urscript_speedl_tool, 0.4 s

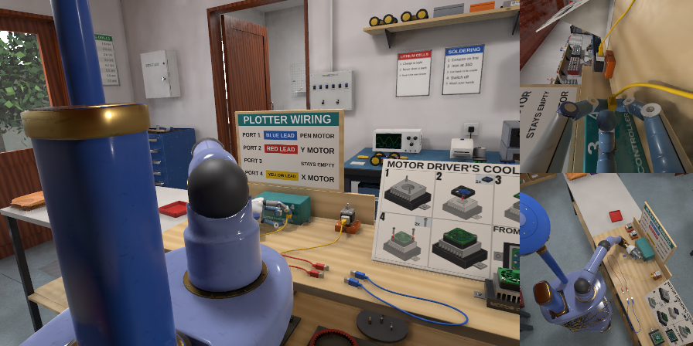R 78 431 1115, 98 17 -7, -12 89 44, 12, tips 0 -5 141, 9 15 144, 18 -10 95. Base. Camera 485, -1 24 97, 100 6 0

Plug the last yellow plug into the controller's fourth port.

speedl(in_tool([-0.010, 0.004, 0.007, 0.00, 0.00, 0.00]), a=5)
rq_move(255)
set_thumb([0.000, 0.000, 0.000])
set_index([0.000, 0.000, 0.000])
set_middle([0.000, 0.000, 0.000])
set_base([0.000, 0.000, 0.000])
